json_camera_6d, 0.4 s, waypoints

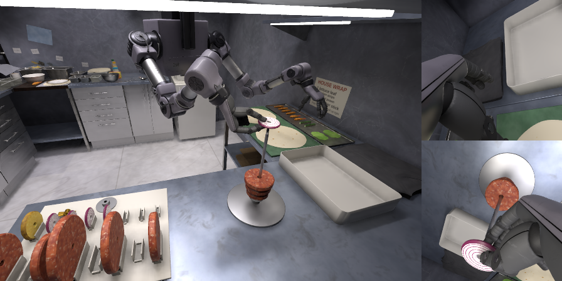R 151 -54 588, 98 10 14, -16 87 48, 3, tips 16 37 124, 21 56 125, 5 54 126, -12 43 56, -28 41 51. L 522 -146 1034, -1 87 50, -63 -39 67, 96, tips 15 12 123, 26 -105 124, 5 -106 125, -16 -106 122, -40 -102 103. Base. Camera 590, 1 -87 -50
{"right": {"position": [0.151, -0.054, 0.588], "rotation": [0.076, 0.491, -0.868, -0.156, 0.865, 0.476], "gripper": 0.003, "thumb": [0.016, 0.037, 0.124], "index": [0.021, 0.056, 0.125], "middle": [0.005, 0.054, 0.126], "ring": [-0.012, 0.043, 0.056], "little": [-0.028, 0.041, 0.051]}, "left": {"position": [0.522, -0.146, 1.034], "rotation": [-0.780, 0.304, -0.547, -0.626, -0.392, 0.674], "gripper": 0.096, "thumb": [0.015, 0.012, 0.123], "index": [0.026, -0.105, 0.124], "middle": [0.005, -0.106, 0.125], "ring": [-0.016, -0.106, 0.122], "little": [-0.040, -0.102, 0.103]}, "base": [0.000, 0.000, 0.000]}

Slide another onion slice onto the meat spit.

{"right": {"position": [0.150, 0.045, 0.643], "rotation": [0.132, 0.407, -0.904, -0.136, 0.911, 0.390], "gripper": 0.000, "thumb": [0.016, 0.051, 0.120], "index": [0.021, 0.049, 0.123], "middle": [0.005, 0.047, 0.122], "ring": [-0.012, 0.042, 0.056], "little": [-0.028, 0.041, 0.051]}, "left": {"position": [0.522, -0.146, 1.034], "rotation": [-0.780, 0.304, -0.547, -0.626, -0.392, 0.674], "gripper": 0.096, "thumb": [0.015, 0.012, 0.123], "index": [0.026, -0.105, 0.124], "middle": [0.005, -0.106, 0.125], "ring": [-0.016, -0.106, 0.122], "little": [-0.040, -0.102, 0.103]}, "base": [0.000, 0.000, 0.000]}
